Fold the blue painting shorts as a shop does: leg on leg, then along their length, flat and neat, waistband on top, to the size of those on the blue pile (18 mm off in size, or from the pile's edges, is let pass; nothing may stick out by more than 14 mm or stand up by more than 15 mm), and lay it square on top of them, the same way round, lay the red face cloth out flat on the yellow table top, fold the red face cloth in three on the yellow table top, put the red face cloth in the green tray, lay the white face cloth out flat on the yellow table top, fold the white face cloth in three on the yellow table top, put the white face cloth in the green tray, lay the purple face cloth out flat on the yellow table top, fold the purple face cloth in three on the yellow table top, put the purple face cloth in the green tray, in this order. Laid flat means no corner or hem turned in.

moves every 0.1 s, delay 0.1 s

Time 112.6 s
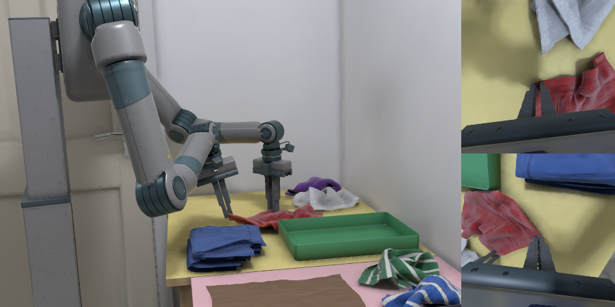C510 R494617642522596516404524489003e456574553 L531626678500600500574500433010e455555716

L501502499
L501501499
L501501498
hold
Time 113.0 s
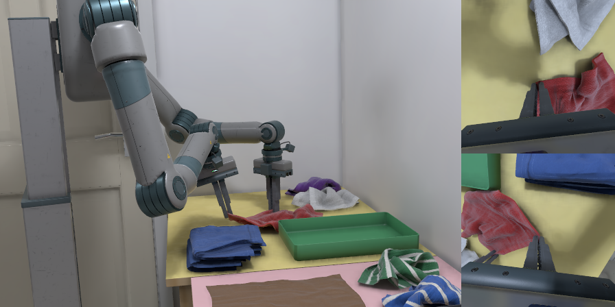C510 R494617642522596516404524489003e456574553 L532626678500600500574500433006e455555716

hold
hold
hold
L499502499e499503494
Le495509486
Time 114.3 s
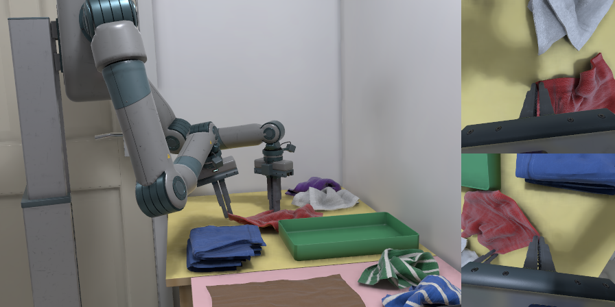C510 R494617642522596516404524489003e456574553 L532626677500600500574500433006e451561703

hold
R501494499500500499500 L496494502499498499500
R504487497501500498500e501501500 L494484504498496498500
R507477496502501497500e504500499 L491471507497493496500
R509470495502501497500e507498498 L490460509496491495500
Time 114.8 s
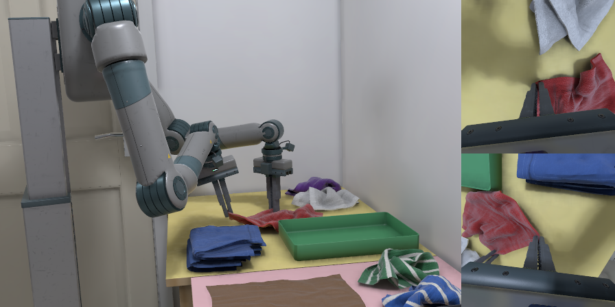C510 R495615642523596516404525489003e457574553 L532624678501600499575498434006e450562704

R511466495502501496500e511496499 L489455511496490494500e483506510
R512465495502501496500e512496500 L489455511495489493500e483506508
R514466496502500495500 L489457511496488493500e483507506
R515466498503500495500 L489458511496486492500e483507505
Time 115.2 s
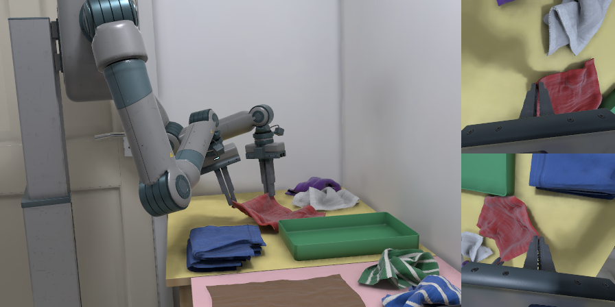C510 R498605640527594519405529490003e459573552 L529611681508599494581490443006e444565708

R515466499502500495500 L488460512496485492500e483507503
R516466500502500494500 L488462512496484491500
R517467500502500494500 L489464512497484491500
R518467500502499494500 L490464512497484491500
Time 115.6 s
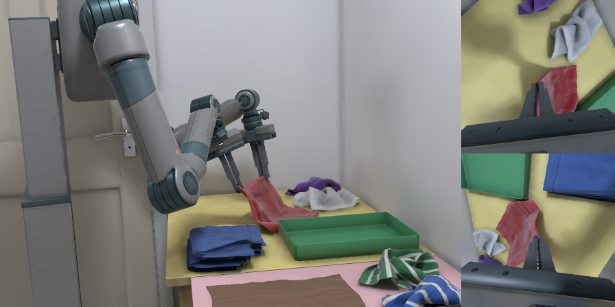C510 R504594640532592521407535491003e464572553 L525597685519598492588479458006e437567709

R519467500502499494500 L491465511497484491500
R520467501502499494500 L493465510497484490500
R522467501502500493500 L496465509498484490500e494505491
R524467502502500493500 L499464507498484489500
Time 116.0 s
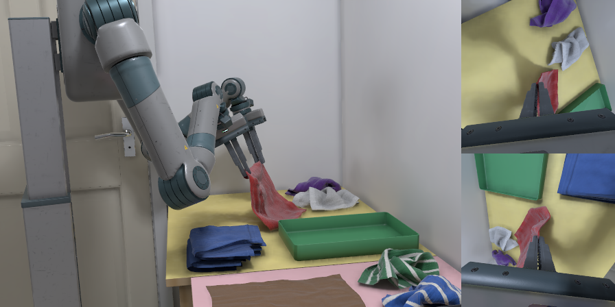C510 R510583639538589524409541491003e471570555 L522585689532595493592467476006e432569709

R526467503501500492500 L502464505499485488500
R529466503501500491500 L504464505499485487500
R531466504501500490500 L505464505500486487500
R532467503501500490500 L506465505500486487500
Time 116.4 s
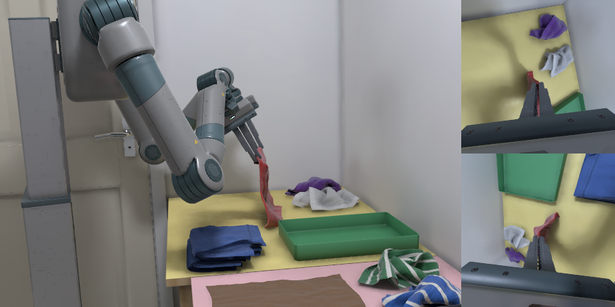C510 R519572640546585525413549492003e479567558 L523573691545589497589455494006e431571706

R529472503501500492500 L506470503500488489500e504501488
R523477502501500493500 L505476502500491491500
R514486501 L503486501
hold
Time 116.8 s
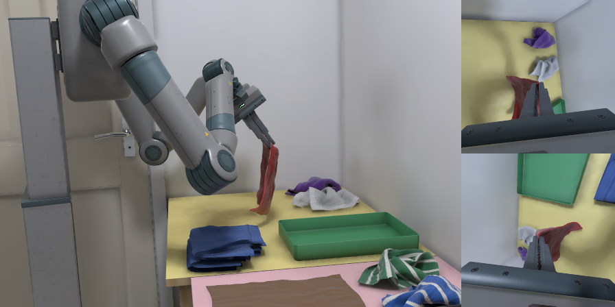C510 R529562641554580526419557492003e487563559 L525563693557582504582443506006e432571702

R501497500 L499497501500499499500
hold
L499499500
hold
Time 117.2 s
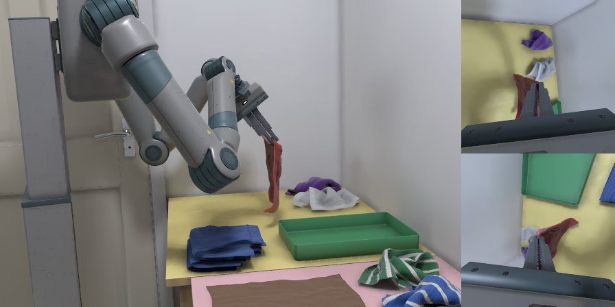C510 R531561641556579526420559492003e488562559 L525561693558581505581441508006e432571702

hold
hold
hold
hold
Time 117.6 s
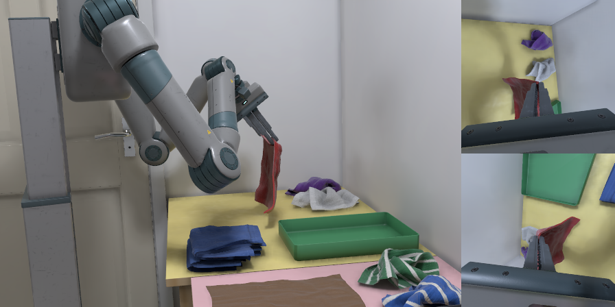C510 R531561641556579526420559492003e488562559 L526561693558581505581441508006e432571701

hold
hold
hold
hold
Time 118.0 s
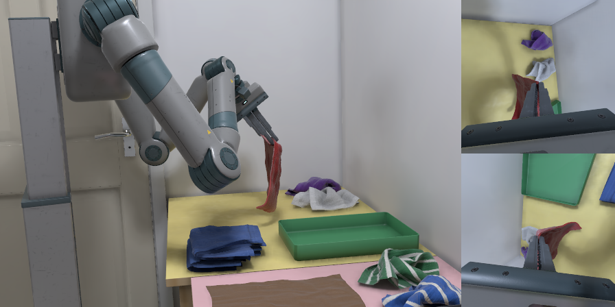C510 R531561641556579526420559492003e488562559 L526561693558581505581441508006e432571702

hold
B495500501
B483499502
B469497503
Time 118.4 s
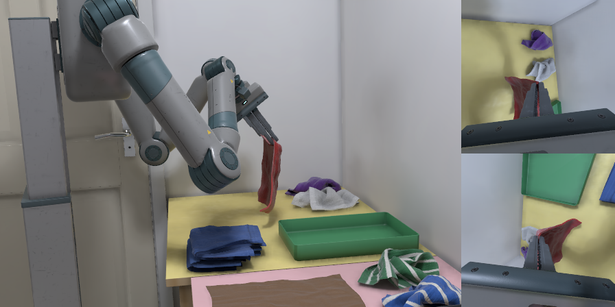C510 R531561641555579526420559492003e487562559 L525562693558581505581442508006e432571701

B456496505
B446495507
B441495507
B441495507
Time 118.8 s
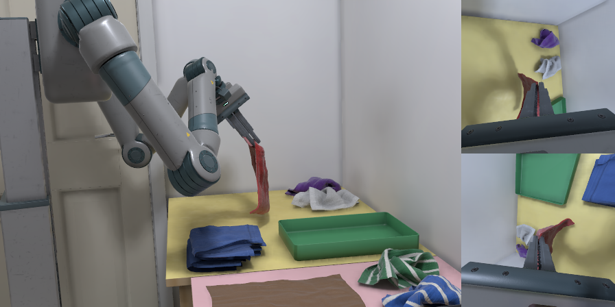C510 R514561636555579527420559491003e472562554 L508561688558581506581442509006e414571695

B445495506
B452495506
B463497505
B477498503
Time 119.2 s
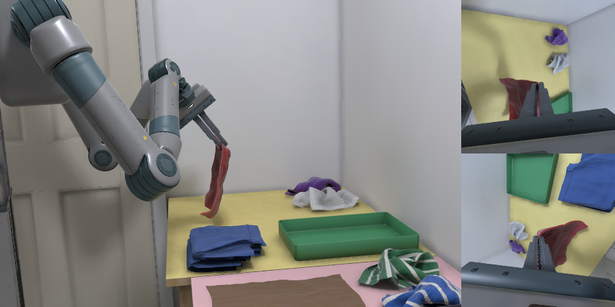C510 R491560629555579528420559489003e452562546 L484561681558581507580441511006e391571686

B491499501
hold
hold
hold
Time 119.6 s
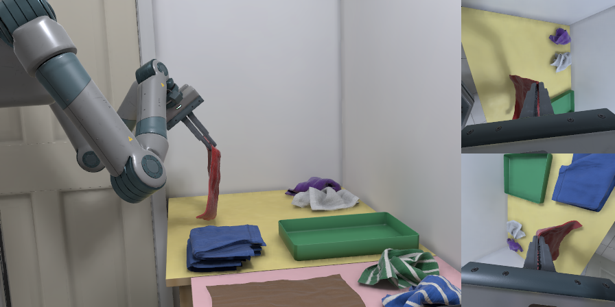C510 R486561628555579528420559489003e446562544 L478561679558581508580441511006e385571684

hold
hold
hold
hold
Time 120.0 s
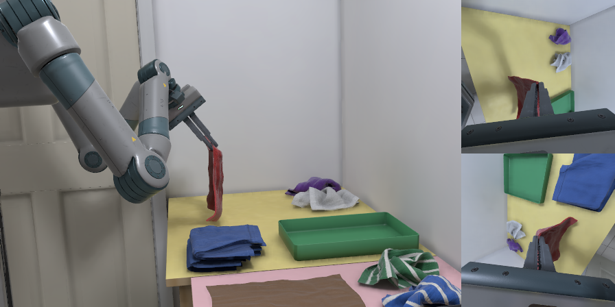C510 R486561628555579528420559489003e447562544 L479561679558581508580441511006e385571684

hold
hold
hold
hold
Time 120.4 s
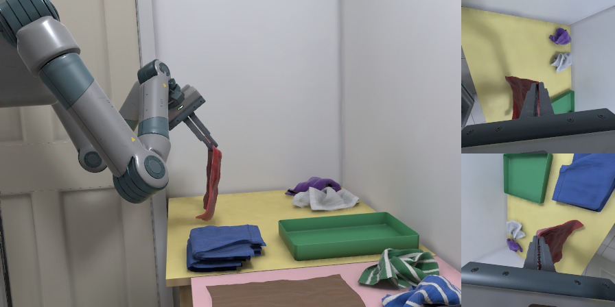C510 R486561628554579528420559489003e446562544 L479561679558581508580442511006e385571684

hold
hold
R492501503 L494500504
R485502507500501500500 L488501508500501500500
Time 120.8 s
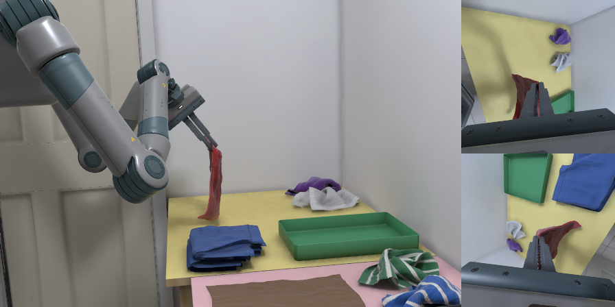C510 R486561628555579528420559489003e446562544 L479561679558581508580441511006e385571684

R476505512500502500500 L482504513500502500500
R473508515500502500500 L479507515500503500500
R477511513500502500500 L482510514
R484514510500502501500 L488513510500502501500
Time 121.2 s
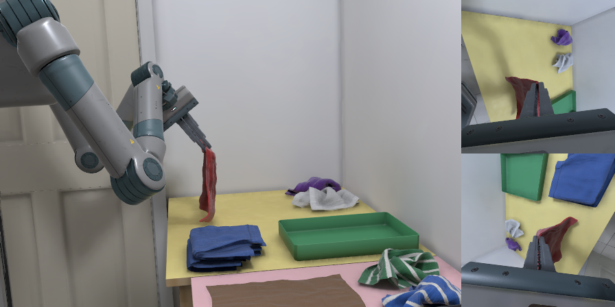C510 R480562631555579527420559490003e444564548 L474563683558581507581442510006e380572687

R495519505500502504500 L497517505500502503500
R504523502499501506500 L505522502500501505500
R512527501499500507500 L512526502500500507500e507499498
R516528501499500508500 L516528502499500508500e512498496
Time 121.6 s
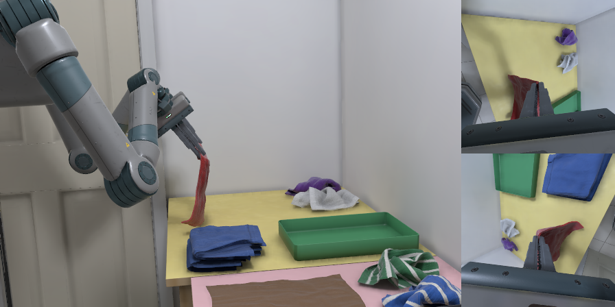C510 R477568634553581526418556492003e440566550 L472568685556583505582444508006e375573690

R517528501500500508500 L517528502499500508500
R517527501500500508500 L517527502499500508500
R517526501499500509500 L516526501499500509500
R517524501499500509500 L517524501499500509500
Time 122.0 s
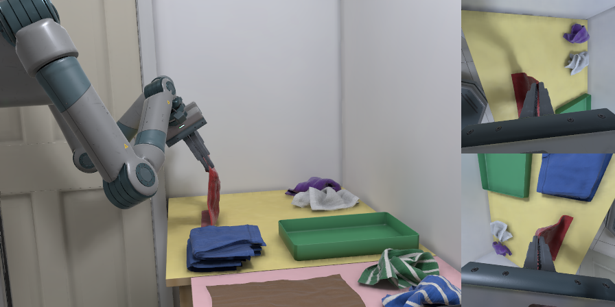C510 R483578634545586525413548491003e440566547 L478578686548588504587452509006e380572689

R517524502499500509500 L517524501499500509500
R518523502499500509500 L517524502499500509500
R518523502499500509500 L517523502499500509500
R518522502499500510500 L518522502499500509500
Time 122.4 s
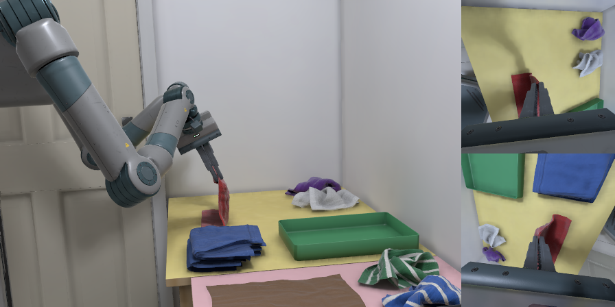C510 R489587635535590524408538491003e442565547 L484587687538593503592462509006e387569689

R518522502499500510500 L519522502499500509500
R520521502499500509500 L519521502499500509500
R520521502499500509500 L520521503499500509500e530486496
R521521502499500509500 L520520503499500509500
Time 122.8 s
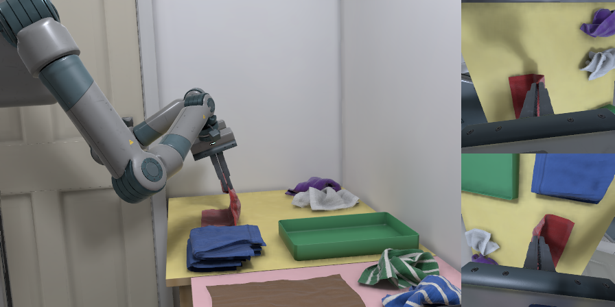C510 R496595636524594523404527490003e445563549 L491595687527596502596473509006e395566689

R521520502499500509500 L521520502499500509500
R521519502499500509500 L521518502499500509500
R518515502499500508500 L518515502499500508500
R514511502500500506500 L514511502499500506500
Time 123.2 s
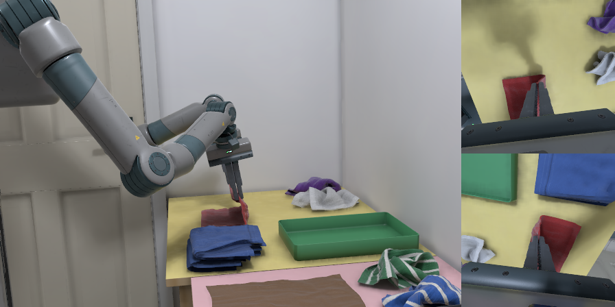C510 R503602636514597522402516490003e449560553 L498602688516599501598484509006e406560687

R508506501 L508506501
hold
hold
hold
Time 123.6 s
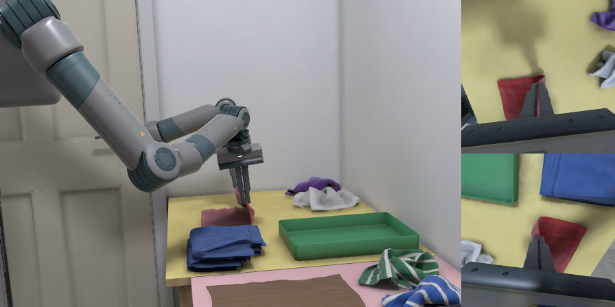C510 R507606637508597522401511490003e452559555 L502606688510599500599490510006e412556687

hold
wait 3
R500499500
hold
hold
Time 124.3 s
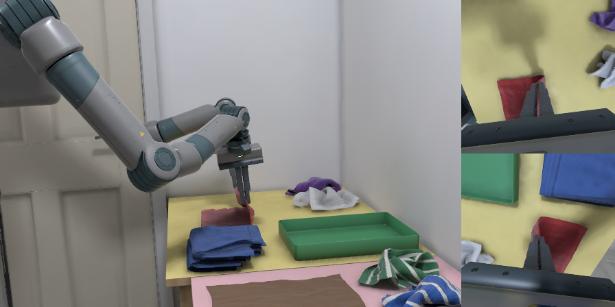C510 R507606637508597522401511490003e452559555 L502606688511599501599489510006e412556687

hold
B501500500
B507498500
B519495501
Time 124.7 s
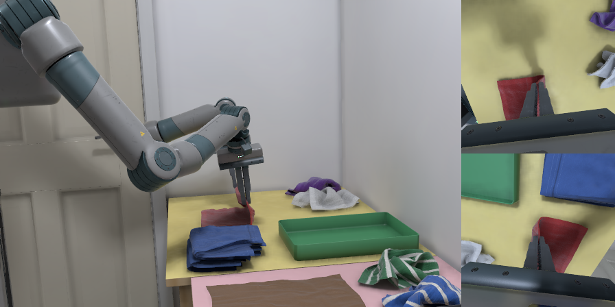C510 R508605637509597522401511490003e452558555 L503605688511599501599489510006e412556687

B531492501
B537491501
B534491501
B525493501
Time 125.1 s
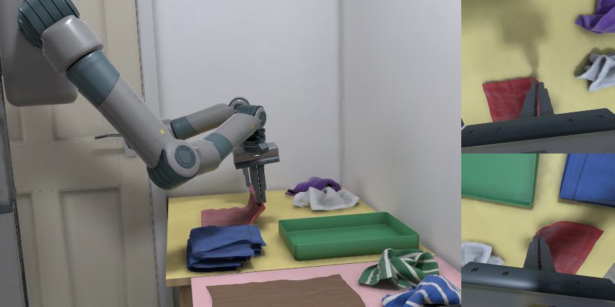C510 R522606639508597522401511490003e464558557 L516606690510599501599490510006e423556688

B512497500
hold
hold
R498498500499501500500
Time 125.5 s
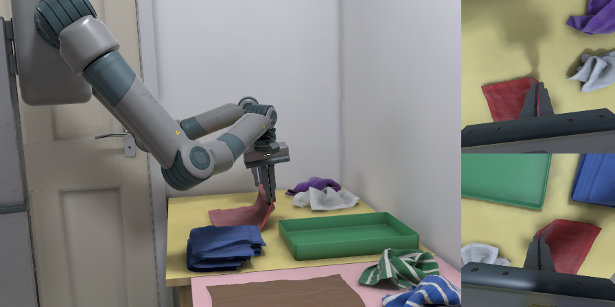C510 R526605639509597522401511490003e471559557 L520605690511599501599489510006e430557689

hold
hold
hold
R498498500
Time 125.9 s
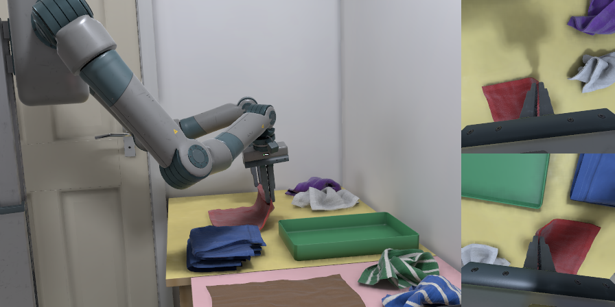C510 R526606639508597521401510490003e471558558 L521606691510599501599490510006e430556689

hold
hold
hold
hold
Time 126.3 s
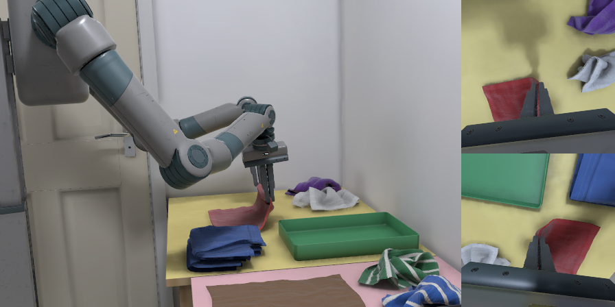C510 R526605639508597521401511490003e471558557 L520605691511599501599489510006e430556689

hold
R501502499500500502500 L501502500500500501500
R503506499499500505500 L503506500500500502500
R506512499499500509500 L507512499500500503500
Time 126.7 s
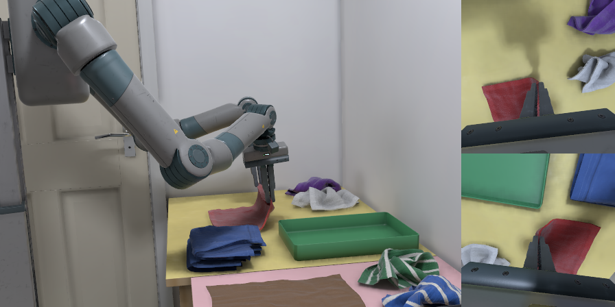C510 R526606639507597521401510490003e471558558 L521606691510599501599490510006e430556689

R509517499499500512500 L510516499500500504500
R511519499499500514500 L511519499500500504500
R511520499498500515500 L511519500499500505500
R511518499498500514500 L509520500499500505500
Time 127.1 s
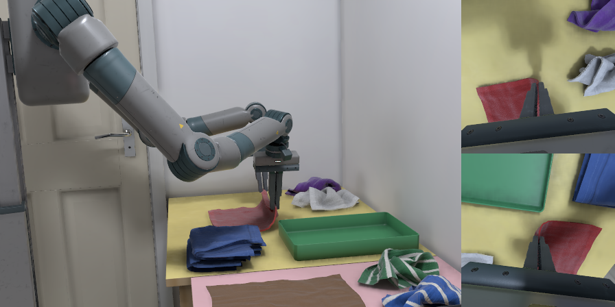C510 R529612639493598520401495490003e475555562 L524612690505600501599495510006e435552688

R511518500498500513500 L509519501499500504500
R511518500498501513500 L508519500500500504500
R510518501499501512500 L507519500500500504500
R509515500499500511500 L506516501500500503500
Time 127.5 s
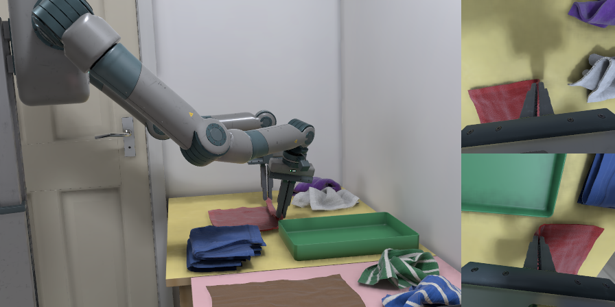C510 R534619639477595519403478491003e482548571 L528619690499600500600501510006e442546686

R506511500499500508500 L504512500500500502500
R503506500 L501506500
hold
hold
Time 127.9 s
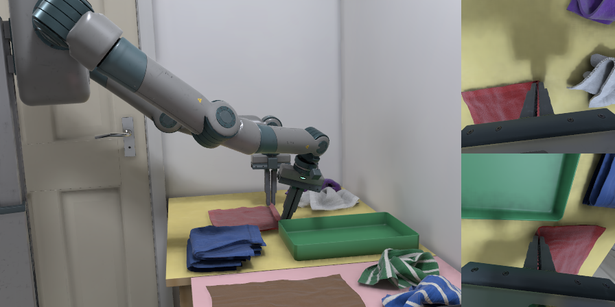C510 R536623639468593518405469491003e488538581 L530623690497600500599503510005e447541685

hold
hold
hold
R499497499500500501517 L499500501500500500514
R499495499500500501532 L499499501500500501529
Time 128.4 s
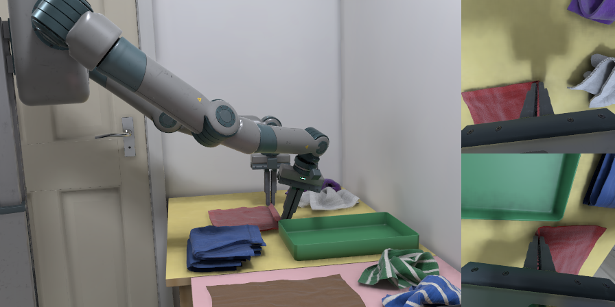C510 R536623639468593518405470491003e488538582 L530623690497600500599503510005e447541685

R501493499 L500497501
R501493500500500499505 L501495500500500500505
R503492500500500497500 L502494500500500498500
R504492500500500494505 L502493500500500496505
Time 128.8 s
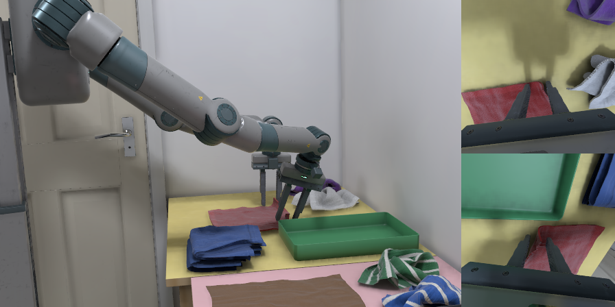C510 R537622639468593518405469491040e489537582 L530623691496600500599504510040e449539685

R506489500500500490500 L503489500501500493500
R506485500499499487515 L504484500501500492515
R503480499498499484500 L502479500501500491500
R498475500497499483525 L499473501501500491525
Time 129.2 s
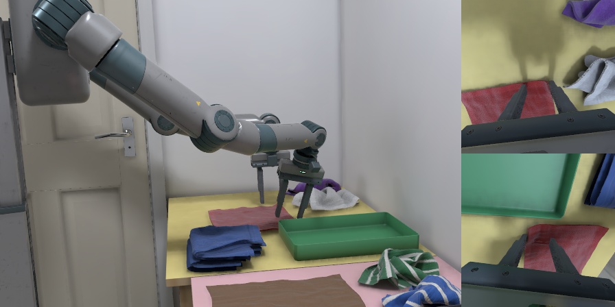C510 R539619639477596517403478491060e486541577 L531620691502600500599498510060e445544686

R490471498496500482500 L492469501501500492500
R481468498495500482525 L485466501501500493525
R472469497494500483500 L478468500500500495500
R468473497494500484510 L474473500500500497511
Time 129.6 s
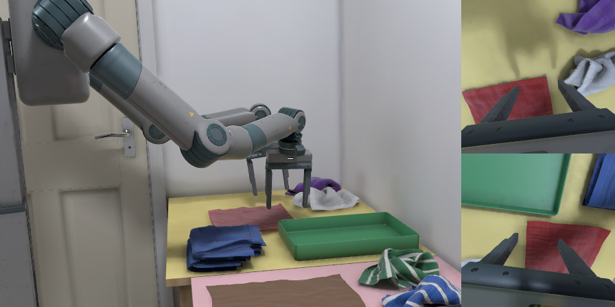C510 R537610639497599512400498491110e481549568 L530610691512599501599488510109e437551688

R471481497495500488500 L475480499
R476487497496500491500 L480487498
L487493499500500500500
R493497498
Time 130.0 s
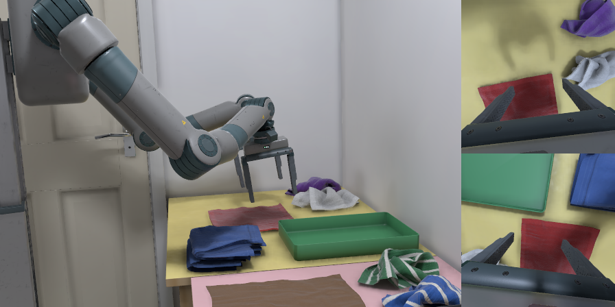C510 R528602638513599506401514491120e476554563 L522603691515599501598485510120e429556690

hold
L499499499
hold
hold
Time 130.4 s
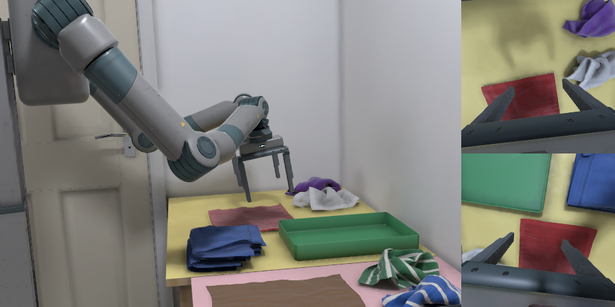C510 R526602638515599505402515490120e475555562 L521602691515599501598485510120e428557690

hold
R492499499500500501486
R484501498499500501460
R472503496499500502472
R464506494498501502471
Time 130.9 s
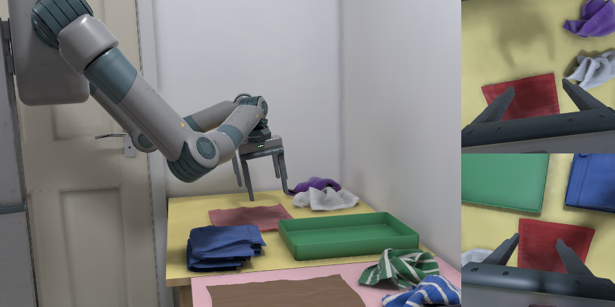C510 R524602637514599505402515490080e474555562 L521602691515599501598485510120e428557690

R460509493498501503500
R460512493498500503472
R462514492498500504500
R464516492498500504484
